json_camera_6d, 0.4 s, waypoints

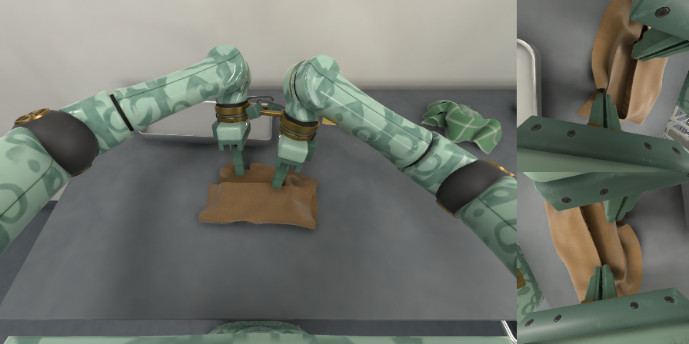R 41 19 501, -22 76 61, 13 -60 79, 3. L -42 -7 541, 7 86 51, -12 51 -85, 2. Base. Head 0 55. Camera 1318, 0 -57 -82
{"right": {"position": [0.041, 0.019, 0.501], "rotation": [-0.968, -0.250, -0.035, 0.125, -0.596, 0.794], "gripper": 0.003}, "left": {"position": [-0.042, -0.007, 0.541], "rotation": [0.990, 0.002, -0.139, -0.121, 0.512, -0.851], "gripper": 0.002}, "base": [0.000, 0.000, 0.000], "head": [0.000, 0.960]}

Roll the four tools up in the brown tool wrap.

{"right": {"position": [0.040, 0.017, 0.498], "rotation": [-0.972, -0.230, -0.044, 0.113, -0.625, 0.773], "gripper": 0.003}, "left": {"position": [-0.042, -0.006, 0.543], "rotation": [0.991, 0.007, -0.131, -0.116, 0.514, -0.850], "gripper": 0.003}, "base": [0.000, 0.000, 0.000], "head": [0.001, 0.960]}
